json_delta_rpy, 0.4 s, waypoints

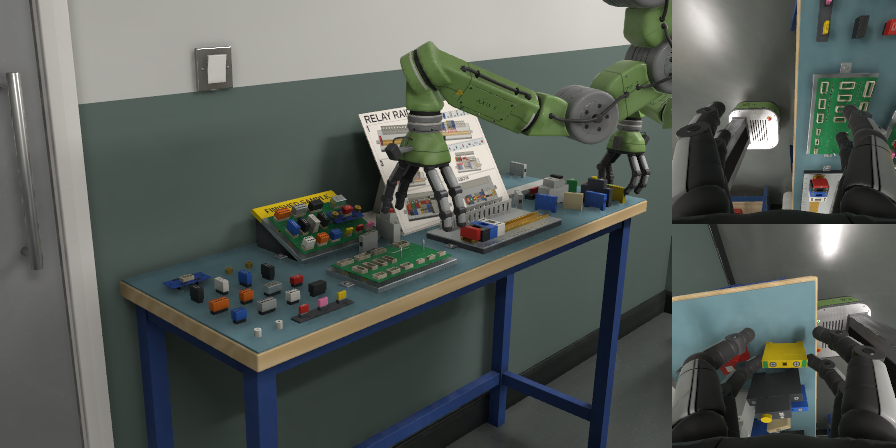R 353 -381 39, 1 9 -100, -99 12 0, 64, tips 18 -40 147, 18 40 147, -18 33 147, -18 -32 147. L 279 518 164, 0 0 -100, 100 -4 0, 126, tips 18 74 147, 18 -74 147, -18 -74 147, -18 74 147. Base. Camera -569 1529 545, 70 -66 -29, -69 -73 -1

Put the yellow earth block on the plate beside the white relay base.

{"right": {"position": {"x": -0.2, "y": 0.4, "z": 45.1}, "rotation": {"roll": -0.2, "pitch": 0.4, "yaw": 0.0}, "thumb": {"thumb_x": 0.0, "thumb_y": -0.1, "thumb_z": 0.0}, "index": {"index_x": 0.0, "index_y": 0.3, "index_z": 0.0}, "middle": {"middle_x": 0.0, "middle_y": -13.7, "middle_z": -2.8}, "ring": {"ring_x": 0.0, "ring_y": 12.5, "ring_z": -2.8}}, "left": {"position": {"x": 0.0, "y": -0.1, "z": 0.1}, "rotation": {"roll": -0.1, "pitch": 0.4, "yaw": -0.1}}, "base": {"forward": -0.2, "left": 0.3, "turn_left": 0.0}}
